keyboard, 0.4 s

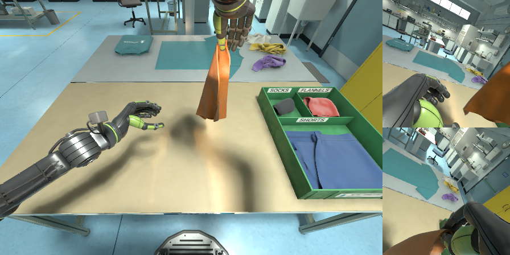R 83 185 430, 7 98 17, 36 -18 91, 0, tips 16 48 121, 20 58 126, 4 54 124, -13 50 122, -27 53 109. L -105 370 354, 85 44 30, 26 15 -95, 47, tips 15 -16 125, 21 -78 125, 4 -78 125, -13 -78 122, -28 -80 109. Base. Head 0 50. Camera 1439, 0 77 64, 100 0 0

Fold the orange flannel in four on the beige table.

R> a7 r13 w5 e5 L> d18 r7 s11 k1 q2 l10 x2 thumb 0 -1 0 middle 0 1 0
